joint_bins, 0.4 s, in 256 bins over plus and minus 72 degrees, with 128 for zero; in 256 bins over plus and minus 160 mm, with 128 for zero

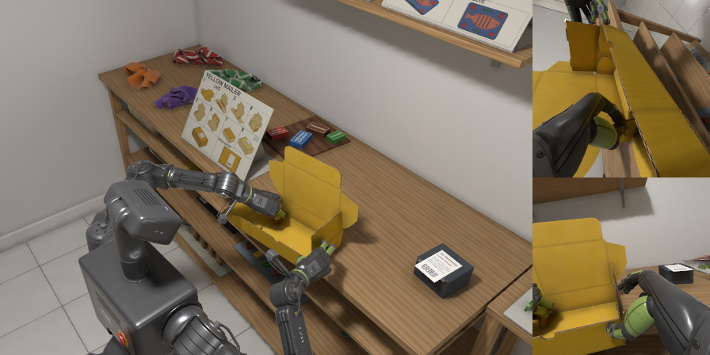R joints 29 43 -30 135 10 -62 91, 502 -130 928, 58 60 -54, 81 -39 43, 66, tips 14 6 124, 24 87 125, 6 87 125, -10 40 66, -22 39 60. L joints 85 44 -82 107 59 -51 -15, 571 104 880, 62 17 -77, -28 96 -2, 0, tips 15 -44 121, 19 -55 124, 8 -55 122, -10 -43 56, -22 -42 51. Torso joints 267. Base. Camera -303 -823 2022, 53 59 -61, 74 -67 0

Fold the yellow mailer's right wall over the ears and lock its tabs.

151 137 118 117 168 134 95 169 128 128 128 128 128 128 128 128 128 128 128 128 128 128 128 128 128 128 128 128 128 128 0 128 128 128 128 128 128 128 128 128 128 128 128 128 128 128 128 128 128 128
